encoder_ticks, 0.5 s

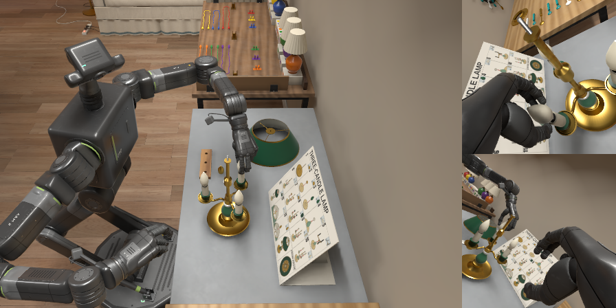R joints 119 112 -105 111 153 -62 -70, 332 -374 340, 35 54 -76, 41 64 65, 49, tips 15 15 124, 24 79 125, 6 78 125, -10 40 66, -22 39 60. L joints 92 39 -84 102 88 -58 3, 492 58 241, 0 0 -100, -50 87 0, 32, tips 15 -23 124, 24 -70 125, 6 -69 125, -10 -43 56, -22 -42 51. Torso joints 259. Base. Camera 612 -890 1197, -12 72 -69, 99 16 0
3400,3324,851,3316,3792,1347,1250,49,15,15,124,24,79,125,6,78,125,-10,40,66,-22,39,60,3094,2494,1093,3206,3046,1387,2077,32,15,-23,124,24,-70,125,6,-69,125,-10,-43,56,-22,-42,51,259,0,0,2048

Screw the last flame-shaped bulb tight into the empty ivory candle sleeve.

3400,3324,851,3316,3792,1347,1250,49,15,15,124,24,78,125,6,78,125,-10,40,66,-21,39,60,3133,2407,1046,3318,2692,1112,2913,34,15,-22,124,24,-70,125,6,-71,125,-10,-41,61,-21,-40,56,259,0,0,2048
